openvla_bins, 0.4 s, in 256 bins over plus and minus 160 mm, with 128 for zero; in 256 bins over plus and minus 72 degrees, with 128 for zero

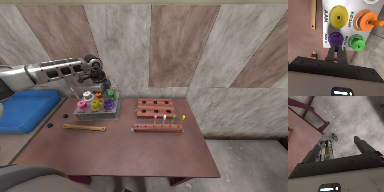R 449 194 215, 0 73 68, 81 40 -43, 110. L -220 8 563, 1 73 68, 5 -68 73, 10. Base. Camera 1341, 0 -73 -68

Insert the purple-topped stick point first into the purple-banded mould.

128 128 128 128 128 128 255 128 128 128 128 129 128 51 128 128 128
